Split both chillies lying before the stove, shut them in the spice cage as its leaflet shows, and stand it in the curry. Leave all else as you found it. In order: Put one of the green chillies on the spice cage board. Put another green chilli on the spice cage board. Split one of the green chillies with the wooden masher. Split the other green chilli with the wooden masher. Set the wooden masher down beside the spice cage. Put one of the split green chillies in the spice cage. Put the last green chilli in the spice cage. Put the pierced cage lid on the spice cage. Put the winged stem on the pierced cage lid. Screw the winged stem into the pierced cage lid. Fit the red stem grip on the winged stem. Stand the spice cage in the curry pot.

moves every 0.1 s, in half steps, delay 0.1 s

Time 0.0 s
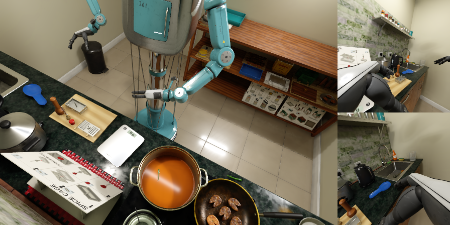C553 R376685509488561422402506520096t515488623i521606624m504606625e384598574 L482694431444556561582526551096t515512623i521394624m504394625e579639447

hold
Rm500498500
Ri498500500m500481499
Ri496500500m500456485
Ri495500500m501444462
Ri496500500m502456456
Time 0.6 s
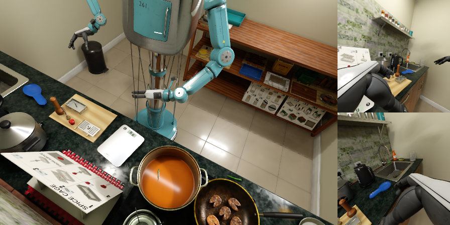C553 R376685509488561422402506520093t515488623i519606624m504587623e384598574 L482694431444556561582526551096t515512623i521394624m504394625e579639447

Rm502480467
Rm501495485
Rm501498493
Rm500500495
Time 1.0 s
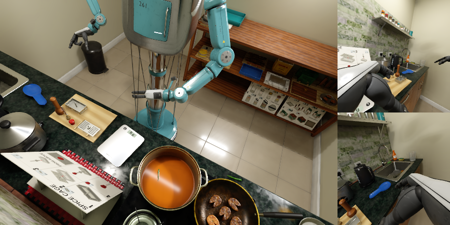C553 R376685509488561422402506520072t515488623i516605624m506544579e384598574 L482694431444556561582525551096t515512623i521394624m504394625e579639447

Rm500500496 Lm500502500
Li498500500m500519499
Li496500500m500544485
Li495500500m501556462
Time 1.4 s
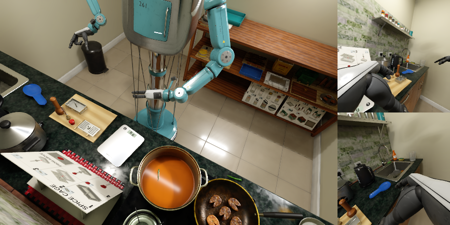C553 R376685509488561422402506520072t515488623i516605624m506544574e384598574 L482694431444556561582525551096t515512623i520394624m504404625e579639447

Li496500500m502544456
Lm502520467
Lm501505485
Lm501502493
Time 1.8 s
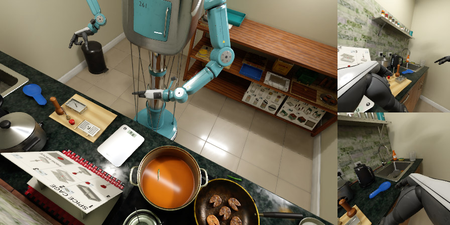C553 R376685509488561422402506520072t515488623i516605624m506544574e384598574 L482694431444556561582526551072t515512623i516395624m506456581e579639447

Ri500497501 Li499503501m500500495
Rt500506501i500489501 L501494496501494498500t500494501i500511501
R500498500t500511502i499484500 L505482491500486494500t500489502i500516500
Rt500512501i500486496 L509470486501478490500t500488501i500513497
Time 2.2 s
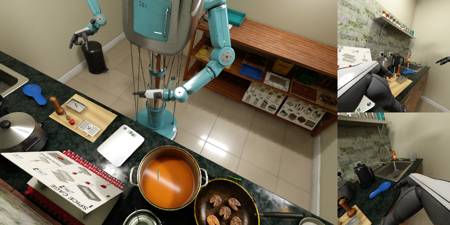C553 R376685509488561422402506520066t515491624i516598625m506544574e384598574 L482693431443556560581524554065t515509624i515402625m506456575e579638447

R500496500t500511499i500488489 L510462482503470486500t500489500i500511490
Rt500510494i501488484 L511458481503464486500t500490494i501512483
R500498500t500511488i501489487 L510454478501464485500t500489488i501511486
Rt500512484i501490493 L507452479503464486500t500488483i501510491
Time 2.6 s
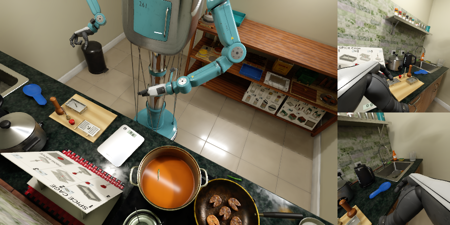C553 R376685509488561422402506520041t515506622i516579612m506544574e384598573 L484686427437561547569516571041t515494622i516421612m506456574e590631444

Rt501510487i501491498 L508452477503464486500t501490486i501510498e511408421
Rt501512492i501494499 L512456477503464486500t501489492i501510500e501420437
Rt501510497i501494500 L514460479502464484500t501490497i500505500
Rt501511499i500496500 L512458479502464484500t501489499i500504500
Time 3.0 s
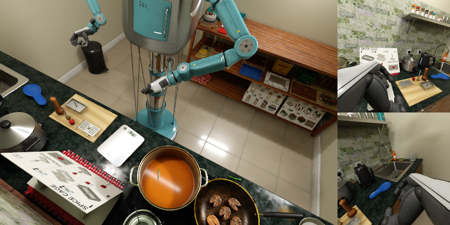C553 R376685509488561422402506520023t517519607i517570608m506544574e384598573 L486676421433567531549508587022t517481607i517432608m506456574e593613429

Rt500499499i500498499 L512458479503464484500t500500499i500501499m500500499
Rt500500499i501496498m500500497 L510458478503466484500i500502500m500501500
Rt500498500i500499500m500499500 L509456480502466484500t500499500
Rt500502500m500500501 L506462483501470485500t500498500m500500501
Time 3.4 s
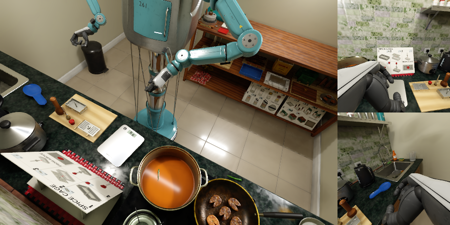C553 R376685509488561422402506520017t517523606i518566607m506544574e384598573 L488668417434573517528503596017t517477606i517434607m506456574e593605424

Rt500504500 L505470487501476490500t500496500
Rt500501500i500499500 L503482491502484494500t500499500
Rt500502499i500497499m500500499 Lt500498500i500503499m500500499
Rt501502500i500499500m499500500 Li500501500m500500499
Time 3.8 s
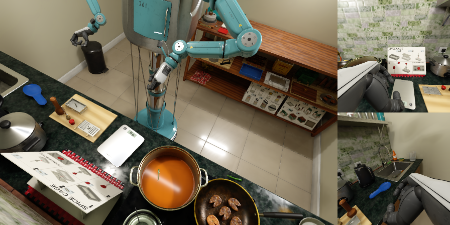C553 R376685509488561422402506520014t517526606i517565608m506544574e384598573 L489662413438579507510500599013t517474606i517434608m506457575e590604422

Rt500502500i500499500m500500499 Li500502499
Ri500501501m500500501 Lt501499500i500499500
R501498496t500501500i500501500 Lm500500501
R509498486495496496500
R521496469490490492500
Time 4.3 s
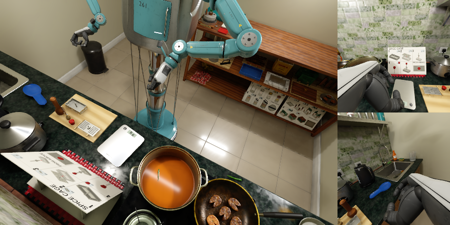C553 R377684508488561422402507520011t517528606i518565608m506543574e384598573 L489662413438579507511500599011t518472606i518435607m506457574e590604422

R536492451483484488500
R552486431476478485500
R567478418471470481500
R584470407467462478500
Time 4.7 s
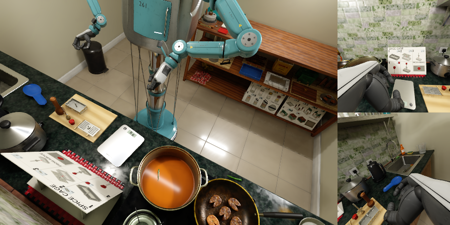C553 R386682496504550413402518505011t517529606i518565608m506543575e385600574 L489662413438579507511500599011t518472606i518435607m506457574e590604422

R600460402466454475500e516530502
R615450403466446475500e519536500
R626444409469440480500e518538496
R632442419473436486500e517542489
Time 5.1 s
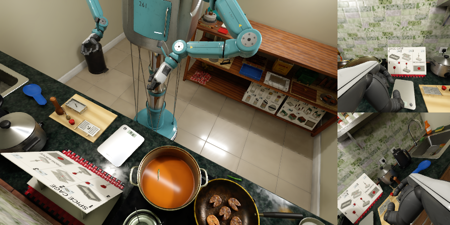C553 R406674478536528411409530472011t517529606i518565608m506543575e389607574 L489662413438579507511500599011t518472606i518435607m506457574e590604422

R636446433479432493500e518546485
R631456447485432501500e518548479 Le498494495
R618466459492436510500e518548472
R601482466501444522500
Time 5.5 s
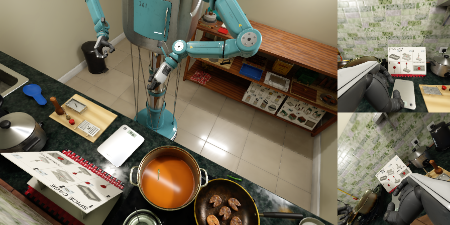C553 R439661464578513439438526426011t517529606i518565608m506543575e393617571 L489662413438578507511500599011t518472606i518435607m506457574e590604422

R579498468506452532500e515546463
R554508468508462539500e508540454
R525516464513474543500e508538452
R502516458514488545500e514540454
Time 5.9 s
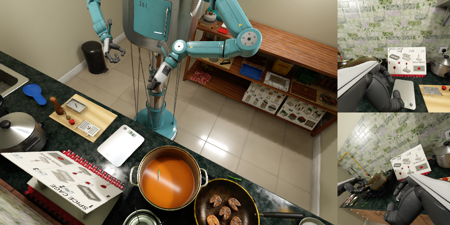C553 R454662458588534466459517411011t517529606i518565608m506543575e397627564 L489662413438579507511500599011t518472606i518435607m506457574e590603421

R481514453513500547500e515536452
R464508451512510544500e514532454
R453498452509516539500e515528457
R448490454507522534500e514524460
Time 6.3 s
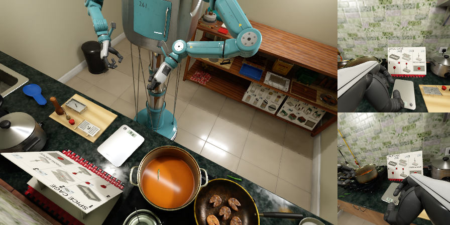C553 R449666448571563470453511413011t517529606i518565608m506543575e400635554 L489662413438579507511500599011t518472606i518435607m506457574e590603421

R448486461505524529500e513518464
R454484469502524524500e511516470
R462484476502520518500e509512475
R472486484502516513500e507508481
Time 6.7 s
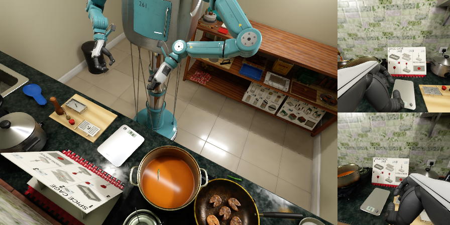C553 R437663440552576461437503422011t517529606i518565608m506543575e403639547 L489662413438579507511500599011t518472606i518435607m506457574e590603421

R482490490499510508500e504506489
R493496495
hold
hold
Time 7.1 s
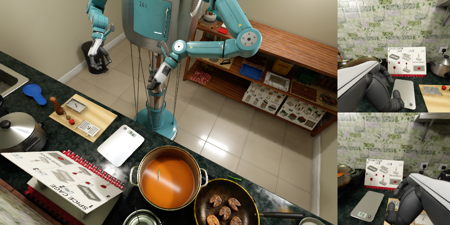C553 R434662438546579459433500426011t517529606i518565608m506543575e403640544 L489662413438579507511500599011t518472606i518435607m506457574e590603421

R500500500
hold
R500506500e510510501 L500504500e506518508
R500516500e522526504 L500516500e512544521
R500530500e528544506 L500530500e515568529
R500540500e528554506 L500540500e515578531
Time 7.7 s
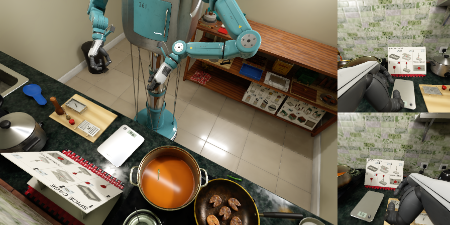C553 R434662438546579459433500426011t517529606i518565608m506543575e406643544 L489662413438579507511500599011t518472606i518435607m506457574e591607423

R500552500e530558506 L500550500e512584532
R500554500e528556506 L500554500e509580529
R500552500e522554504 L500552500e507574524
R500546500e516552502 L500546500e504566518
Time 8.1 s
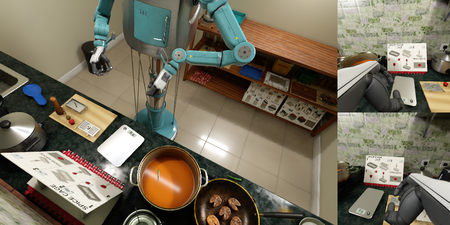C553 R434673438546579459433500426011t517529606i518565608m506543575e411654546 L489673413439579507511499599011t518472606i518435607m506457574e593624430

R500542500e515550501 L500542500e503564516
R500542500e515550501 L500542500e503562516
R500546500e516550502 L500546500e502564518
R500546500e516550502 L500546500e502564518
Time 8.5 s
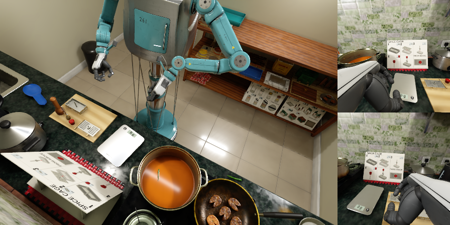C553 R434683438546579459433500426011t517529606i518565608m506543575e415665546 L489683413439579507511500599011t518472606i518435607m506457574e594638433

R500544500e515550499 L500544500e500564519
R500542500e515550499 L500542500e500564519
R500542500e517550500 L500542500e499566521
R500544500e519550500 L500544500e498568525
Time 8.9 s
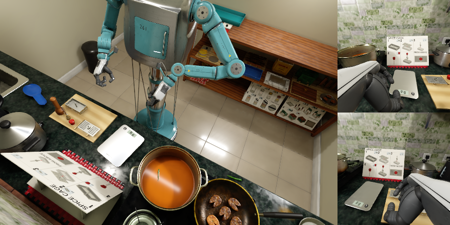C553 R434691438546579459433500426011t517529606i518565608m506543575e418676546 L489691413438579507511500599011t518472606i518435607m506457574e595651437

R500540500e520550498 L500540500e497570527
R500528500e517548493 L500528500e498566525
R500514500e517532495 L500514500e495550526
Re514512496 Le495526520
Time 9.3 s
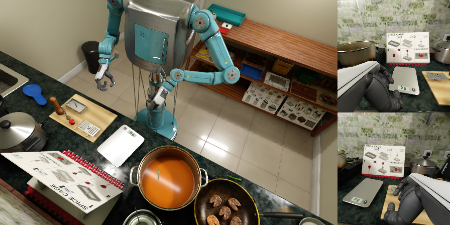C553 R434700438546579459433500426011t517529606i518565608m506543575e422686546 L489700413438579507511500599011t518472606i518435607m506457574e595665442

hold
hold
hold
hold
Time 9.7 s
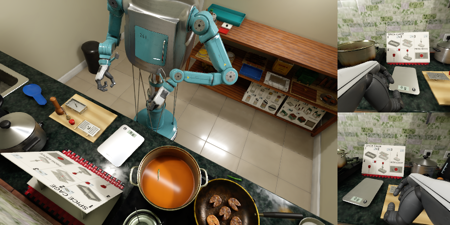C553 R434701438546579459433500426011t517529606i518565608m506543575e423688546 L489701413438579507511500599011t518472606i518435607m506457574e594668445

B501504500
B502510499
B502517499
L503502497500500500500 B503523498
B505529498
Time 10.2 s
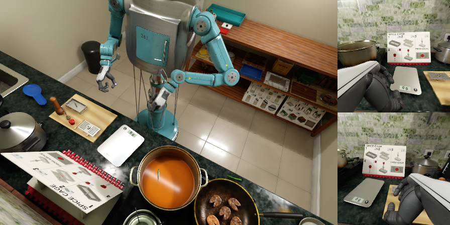C553 R436701437546578458433500426011t517529606i518565608m506543575e427688544 L491701412439579507511500599011t518472606i518435607m506457574e597668443

B506535497
R501500498 L501500498 B507541497
B507546496
B508551496
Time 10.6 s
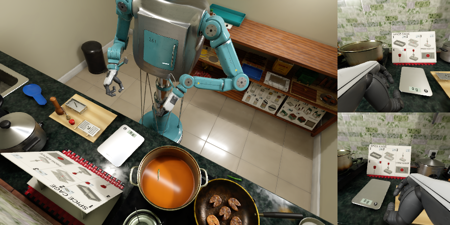C553 R449701428546578458432500426011t517529606i518565608m506543575e440688536 L504701403439579507511500599011t518472606i518435607m506457574e609668433

B509555496
B510559495
B510562495
B511566495
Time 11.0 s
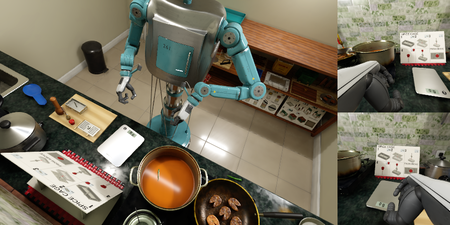C553 R468701416545579457431500427011t517529606i518565608m506543575e460688524 L523701390439579508513500599011t518472606i518435607m506457574e628668419

B511568495
B511570494
B512571494
B512572495
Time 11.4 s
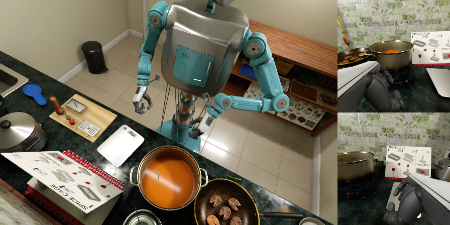C553 R488701402544579457430500428011t517529606i518565608m506543575e485688508 L543701375439579509514500599011t518472606i518435607m506457574e652668400

B512572495
B511571494
B511570494
B511569495
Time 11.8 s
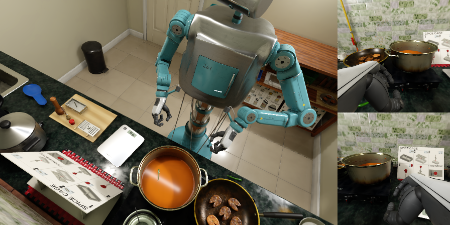C553 R516701382543579456429500430011t517529606i518565608m506543575e512688490 L570701354439579510516500599011t518472606i518435607m506457574e676668380

B511566495
B511563495
B510560495
B509556496
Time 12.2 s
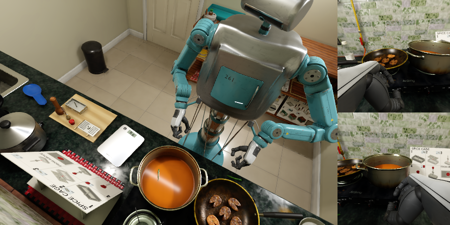C553 R539701366543579455428500431011t517529606i518565608m506543575e536688474 L592701337439579511518500598011t518472606i518435607m506457574e699668361

B508551496
B508547496
B507542496
B506536497
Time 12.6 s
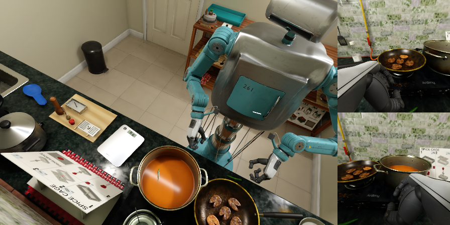C553 R556701353542579455427500432011t517529606i518565608m506543575e555688461 L609701323439579512519500598011t518472606i518435607m506457574e716668346

B504530498
B503524499
B503517499
B502511499
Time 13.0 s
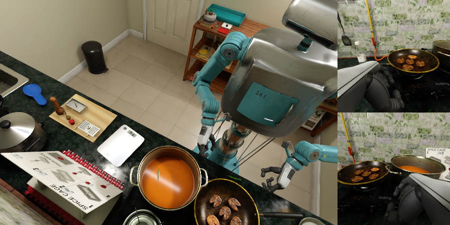C553 R567701345542579455426500432011t517529606i518565608m506543575e566688453 L620701315439579512520500598011t518472606i518435607m506457574e727668337

hold
hold
hold
hold
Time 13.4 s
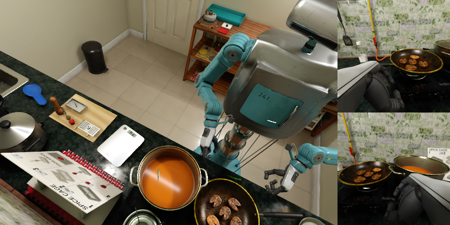C553 R569701343542579454426500432011t517529606i518565608m506543575e568688451 L622701313439579512520500598011t518472606i518435607m506457574e729668335

hold
hold
hold
hold
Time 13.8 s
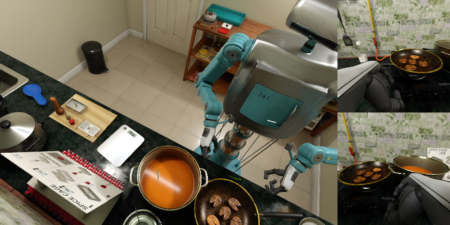C553 R569701343542579454426500432011t517529606i518565608m506543575e568688451 L621701313439579512520500598011t518472606i518435607m506457574e729668335

L503522510500502500500
L505548521500504500500
L506570530500506500500
L506584536500506500500
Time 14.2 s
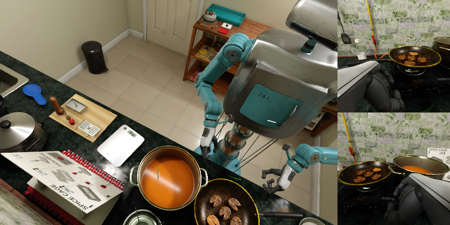C553 R569701343542579454426500432011t517529606i518565608m506543575e568688451 L622707316440579514522500598011t518472606i518435607m506457574e730670337

L508592539500506500500
L509588539500506500500e502518537
L508572532500506500500
L505552523
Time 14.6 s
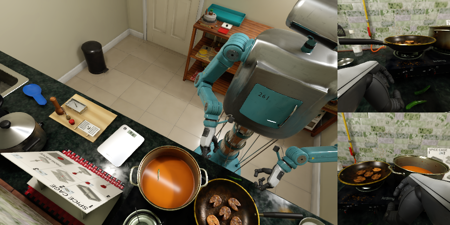C553 R569701343542579454426500432011t517529606i518565608m506543575e568688451 L624725324441579516526500596011t518472606i518435607m506457574e730674346

L502528511500502500500
hold
hold
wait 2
L482514504
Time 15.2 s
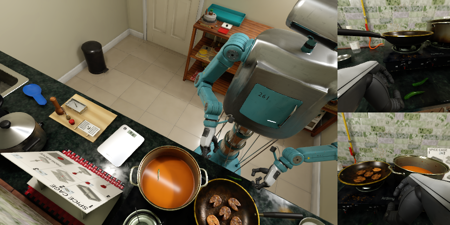C553 R569701343542579454426500432011t517529606i518565608m506543575e568688451 L624731326441579517528500596011t518472606i518435607m506457574e730676349

L462528512500502500500
L447538517
L447542519498502499500
L454540516
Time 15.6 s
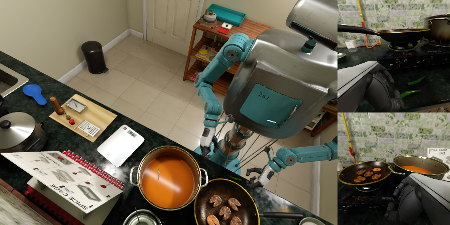C553 R569701343542579454426500432011t517529606i518565608m506543575e568688451 L617736328441579518529500596011t518472606i518435607m506457574e723680351

L466536511500502500500
L481532506
L493528502t500498500i500502500e486506504
L500518500t500495500i501505500
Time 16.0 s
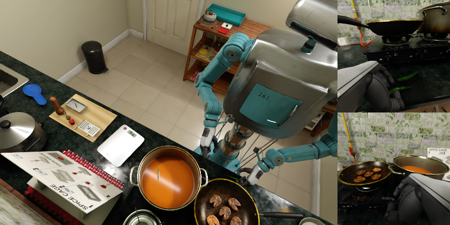C553 R569701343542579454426500432011t517529606i518565608m506543575e568688451 L610744331441579518530500595011t518472606i518435607m506457574e715685355

L501508498
L502504501i501505500
L500504500t500498500i500505500
Li500505500
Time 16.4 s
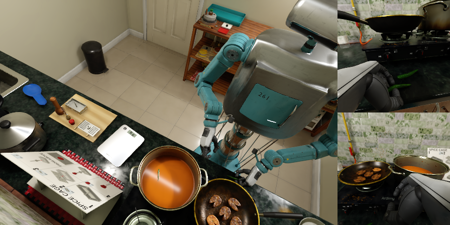C553 R569701343542579454426500432011t517529606i518565608m506543575e568688451 L610746331441579518530500595005t518468606i518439608m506457574e714686355

L500504500t500498500i500505500
Lt500497500i500499500
Lt500497500i500499500
Lt500497500i500498500
